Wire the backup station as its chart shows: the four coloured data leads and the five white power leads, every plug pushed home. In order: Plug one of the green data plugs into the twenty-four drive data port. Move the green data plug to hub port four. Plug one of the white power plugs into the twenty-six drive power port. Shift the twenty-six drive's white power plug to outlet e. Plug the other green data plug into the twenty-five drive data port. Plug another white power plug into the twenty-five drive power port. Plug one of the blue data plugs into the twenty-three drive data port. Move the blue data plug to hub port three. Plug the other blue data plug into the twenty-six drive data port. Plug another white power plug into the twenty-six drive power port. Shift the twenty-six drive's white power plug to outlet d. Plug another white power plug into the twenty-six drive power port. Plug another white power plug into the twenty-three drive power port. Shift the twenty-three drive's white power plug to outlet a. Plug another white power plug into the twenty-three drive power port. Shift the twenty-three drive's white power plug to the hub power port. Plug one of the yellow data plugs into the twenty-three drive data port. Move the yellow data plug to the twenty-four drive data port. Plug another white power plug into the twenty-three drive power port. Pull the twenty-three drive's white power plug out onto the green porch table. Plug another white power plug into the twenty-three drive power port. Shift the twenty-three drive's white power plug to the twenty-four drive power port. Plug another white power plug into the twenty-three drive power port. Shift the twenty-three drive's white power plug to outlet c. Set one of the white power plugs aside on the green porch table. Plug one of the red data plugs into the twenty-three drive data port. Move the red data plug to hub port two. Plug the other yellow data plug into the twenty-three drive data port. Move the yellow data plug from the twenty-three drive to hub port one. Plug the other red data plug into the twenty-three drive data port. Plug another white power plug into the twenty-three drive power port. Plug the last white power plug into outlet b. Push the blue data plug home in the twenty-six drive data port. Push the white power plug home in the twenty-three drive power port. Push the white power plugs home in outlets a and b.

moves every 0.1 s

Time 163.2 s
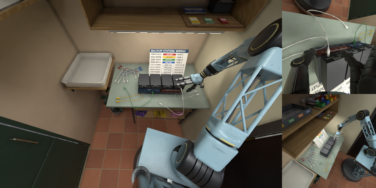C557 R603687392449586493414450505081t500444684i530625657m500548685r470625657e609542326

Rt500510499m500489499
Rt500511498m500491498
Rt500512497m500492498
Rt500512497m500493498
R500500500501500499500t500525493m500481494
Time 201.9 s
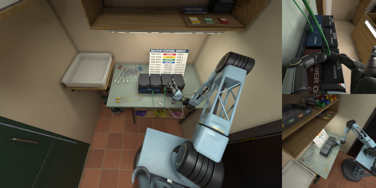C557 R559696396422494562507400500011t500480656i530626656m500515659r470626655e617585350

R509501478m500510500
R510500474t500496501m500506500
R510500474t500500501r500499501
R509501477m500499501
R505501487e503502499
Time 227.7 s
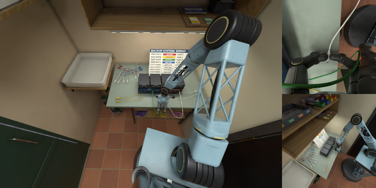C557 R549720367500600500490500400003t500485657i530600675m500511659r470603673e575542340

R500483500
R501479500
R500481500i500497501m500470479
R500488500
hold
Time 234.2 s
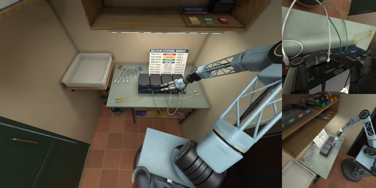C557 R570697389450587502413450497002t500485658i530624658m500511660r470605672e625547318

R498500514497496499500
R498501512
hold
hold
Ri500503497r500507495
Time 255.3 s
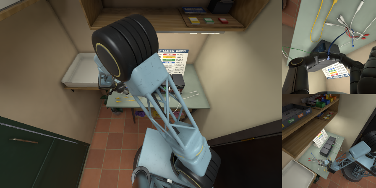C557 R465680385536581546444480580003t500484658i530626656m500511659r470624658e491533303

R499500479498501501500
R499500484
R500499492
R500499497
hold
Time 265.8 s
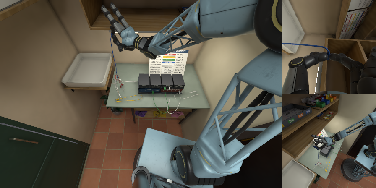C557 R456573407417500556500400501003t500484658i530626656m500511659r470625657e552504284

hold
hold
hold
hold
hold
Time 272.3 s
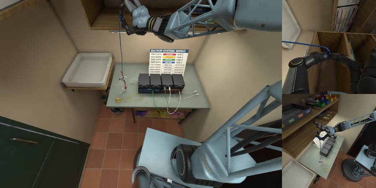C556 R472551408417501556499400500003t500484658i530626656m500511659r470625657e555501270

R499500503
hold
hold
R501499498
hold
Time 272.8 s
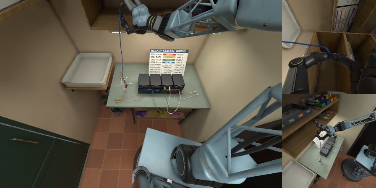C557 R472551408417501556499400500003t500484658i530626656m500511659r470625657e555501268

hold
hold
hold
hold
hold
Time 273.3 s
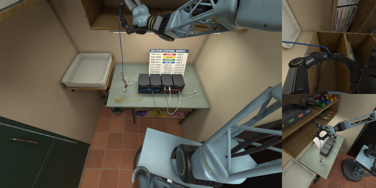C557 R472551408417501556499400500003t500484658i530626656m500511659r470625657e555501268

hold
hold
hold
hold
hold
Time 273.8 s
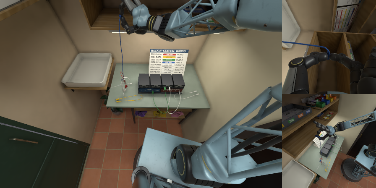C557 R472551408417501556499400500003t500484658i530626656m500511659r470625657e555501268

hold
hold
hold
hold
hold
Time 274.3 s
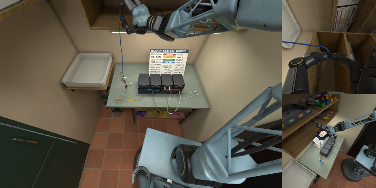C557 R472551408417501556499400500003t500484658i530626656m500511659r470625657e555501268

hold
hold
hold
hold
hold
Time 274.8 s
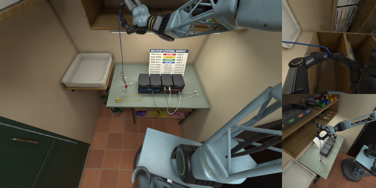C557 R472551408417501556499400500003t500484658i530626656m500511659r470625657e555501268

R500480500
R500461500
R501449499
R501453499
R501470501
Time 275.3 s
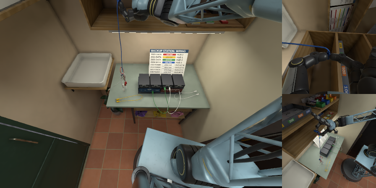C557 R472533408417501556499400500003t500484658i530626656m500511659r470625657e554500262

hold
R501499500
hold
hold
hold
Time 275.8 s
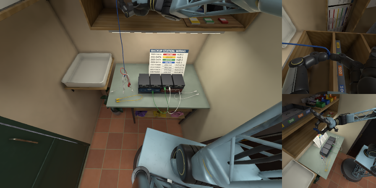C557 R473531408417501556499400500003t500484658i530626656m500511659r470625657e554499261

hold
hold
hold
hold
hold
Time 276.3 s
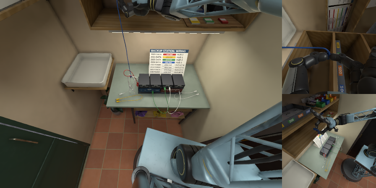C557 R473531408417501556499400500003t500484658i530626656m500511659r470625657e554499261

R500499500
hold
hold
hold
hold
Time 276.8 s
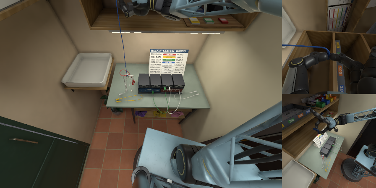C557 R472530408417501556499400500003t500484658i530626656m500511659r470625657e554499261

hold
hold
hold
hold
hold
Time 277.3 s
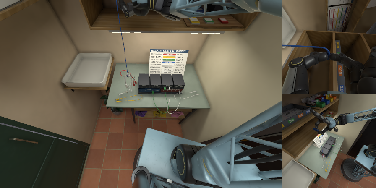C557 R472530408417501556499400500003t500484658i530626656m500511659r470625657e554499261

hold
hold
hold
hold
hold
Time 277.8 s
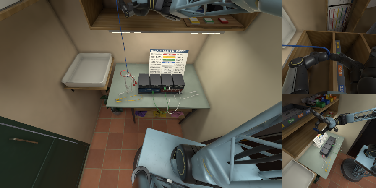C557 R472530408417501556499400500003t500484658i530626656m500511659r470625657e554499261

hold
hold
hold
hold
hold
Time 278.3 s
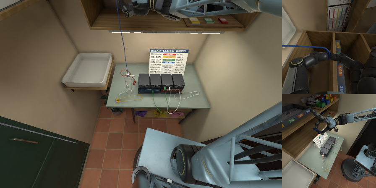C557 R472530408417501556499400500003t500484658i530626656m500511659r470625657e554499261

hold
hold
hold
hold
hold
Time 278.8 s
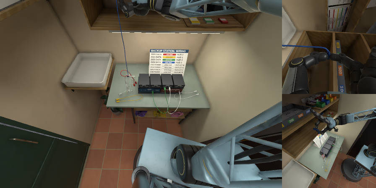C557 R472530408417501556499400500003t500484658i530626656m500511659r470625657e554499261

hold
hold
hold
hold
hold
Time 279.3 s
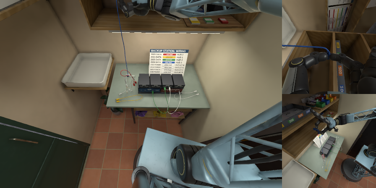C557 R472530408417501556499400500003t500484658i530626656m500511659r470625657e554499261

hold
hold
hold
hold
hold
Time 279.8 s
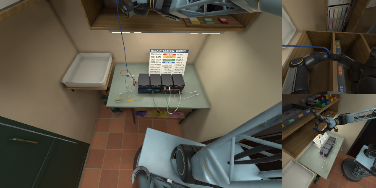C557 R472530408417501556499400500003t500484658i530626656m500511659r470625657e554499261

hold
hold
hold
hold
hold
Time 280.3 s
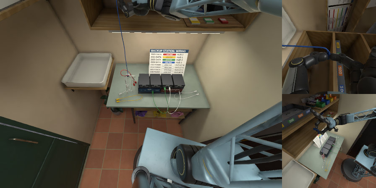C557 R472530408417501556499400500003t500484658i530626656m500511659r470625657e554499261

hold
hold
R499497501
R498494501
R497490502
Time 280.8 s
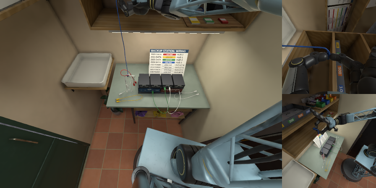C557 R472529408417501556499400500003t500484658i530626656m500511659r470625657e554499261

R496488503
R495486504
R494486505
R492487505
R490488507
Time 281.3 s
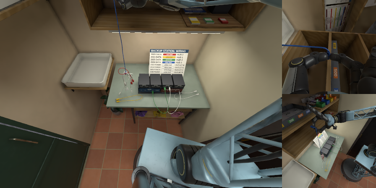C557 R469523410417501555499400500003t500484658i530626656m500511659r470625657e554500263

R489491508
R488494509
R487497509
R486497509
R487499509
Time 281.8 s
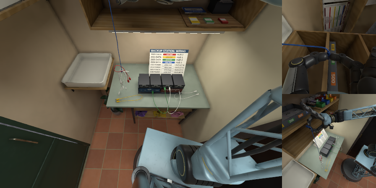C557 R463520414417501555499400500003t500484658i530626656m500511659r470625657e554500268

R488499508
R490500507
R492500506
R493500505
R495499503
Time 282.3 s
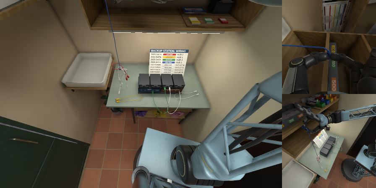C557 R457520418417501555499400500003t500484658i530626656m500511659r470625657e553501273

R497499501
hold
hold
hold
hold
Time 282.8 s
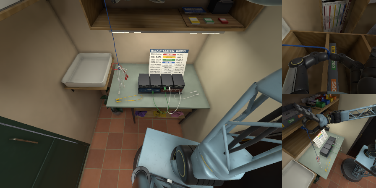C557 R456520419417501556499400500003t500484658i530626656m500511659r470625657e553502274

hold
hold
hold
hold
hold
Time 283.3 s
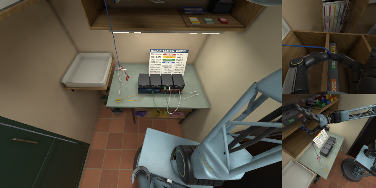C557 R456520419417501556499400500003t500484658i530626656m500511659r470625657e553502274

hold
hold
hold
hold
hold
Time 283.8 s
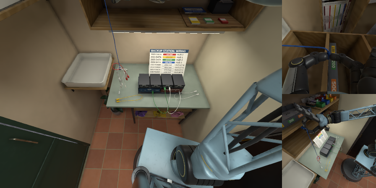C557 R456520419417501556499400500003t500484658i530626656m500511659r470625657e553502274

hold
hold
hold
hold
hold
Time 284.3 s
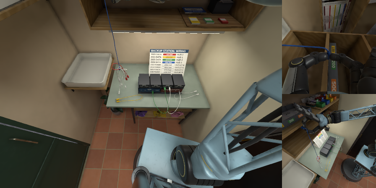C557 R456520419417501556499400500003t500484658i530626656m500511659r470625657e553502274

hold
hold
hold
hold
hold
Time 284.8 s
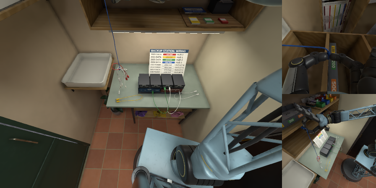C557 R456520419417501556499400500003t500484658i530626656m500511659r470625657e553502274

hold
hold
hold
hold
hold
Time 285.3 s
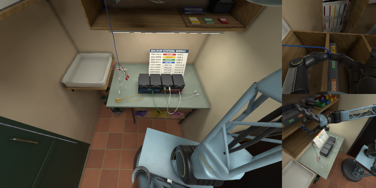C557 R456520419417501556499400500003t500484658i530626656m500511659r470625657e553502274

hold
hold
R500504500
R500509499
R500515498
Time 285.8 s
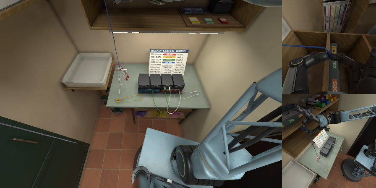C557 R456522419417501556499400500003t500484658i530626656m500511659r470625657e553502274

R500518497
R500521495
R500522492
R500521488
R500520485
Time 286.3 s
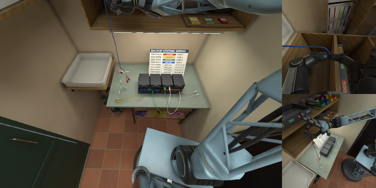C557 R456531416417500556500400500003t500484658i530626656m500511659r470625657e553502273

R500519483
R500518482
R499518482
R499519483
R500520485
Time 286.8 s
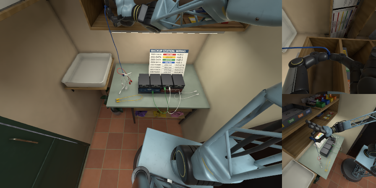C557 R456542407417500556500400500003t500484658i530626656m500511659r470625657e553501269

R500520485
R500521486
R499523489
R499524491
R500524492
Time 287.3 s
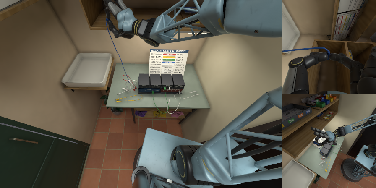C557 R456554401417500556499400500003t500484658i530626656m500511659r470625657e552500268

R500524492
R500524492
R499524493
R500525494
R500525496
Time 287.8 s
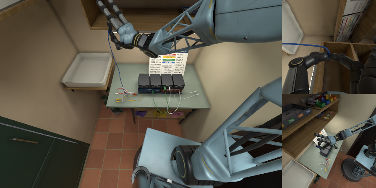C557 R456566397417500556499400500003t500484658i530626656m500511659r470625657e552501272

R500525498
R500525499
R500526499
R500525501
R500525502
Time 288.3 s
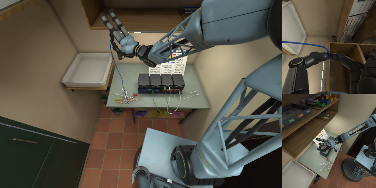C557 R456578396417501556499400500003t500484658i530626656m500511659r470625657e552503280

R500524502
R500522502
R500518502
R500516502
R500513501
